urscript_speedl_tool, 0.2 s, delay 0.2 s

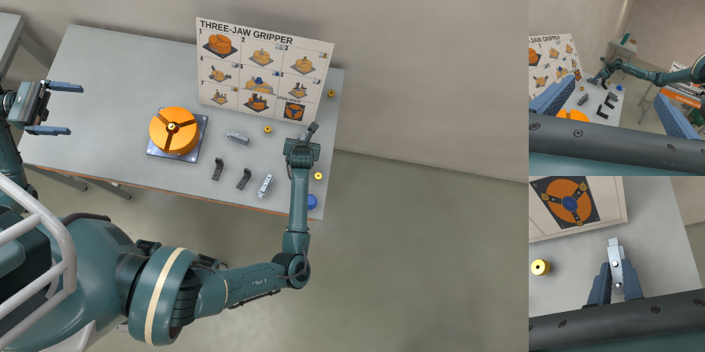R 122 1041 400, 11 82 57, 98 0 -20, 16. L -475 717 362, 100 7 -5, -5 -11 -99, 110. Base. Camera 1079, -1 97 26, 100 1 0

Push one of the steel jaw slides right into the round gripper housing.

speedl(in_tool([0.074, -0.084, -0.163, 0.00, -0.03, 0.00]), a=5) # right
rq_move(255) # right
speedl(in_tool([0.000, 0.000, 0.000, 0.00, 0.00, 0.00]), a=5) # left
rq_move(0) # left
set_base([0.000, 0.000, 0.00])
